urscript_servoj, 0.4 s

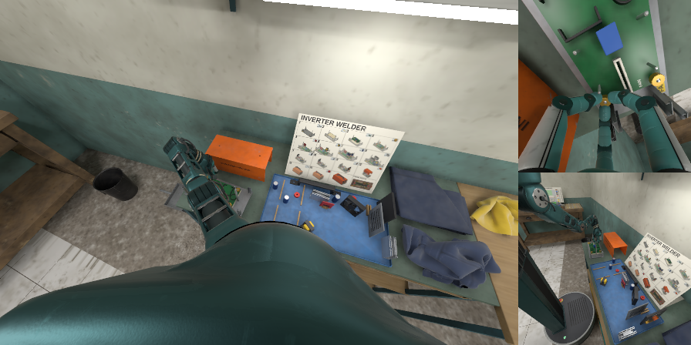R joints -47 46 47 -34 -105 -71, 472 344 38, 0 9 -100, -39 92 8, 11, tips 0 -13 151, 13 7 151, -12 7 151. Torso joints 693. Base. Camera 99 14 754, 53 10 -84, 19 -98 0
servoj([-0.8168, 0.8028, 0.8180, -0.5890, -1.8249, -1.2347])
rq_move(235)
set_thumb([0.000, -0.013, 0.151])
set_index([0.013, 0.007, 0.151])
set_middle([-0.012, 0.007, 0.151])
set_torso([0.693])
set_base([0.000, 0.000, 0.0000])

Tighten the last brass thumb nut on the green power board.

servoj([-0.8109, 0.8657, 0.6914, -0.5289, -1.8886, -1.0039])
rq_move(227)
set_thumb([0.000, 0.009, 0.138])
set_index([-0.016, -0.010, 0.128])
set_middle([0.019, -0.011, 0.126])
set_base([0.000, 0.000, 0.0001])
